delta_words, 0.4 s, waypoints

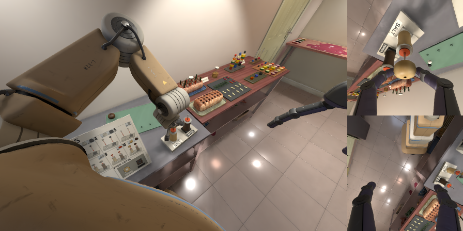R 323 240 148, 0 100 0, -87 0 50, 126, tips 0 -74 146, 0 74 147. L -4 483 376, 9 85 52, -99 0 16, 43, tips 0 30 146, 0 -30 146. Base. Head 30 48. Camera 678, 0 75 67, 100 0 0

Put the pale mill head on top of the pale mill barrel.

R tipaway 0 L down 5 away 1 close 15t500489497i500516496 B500500500
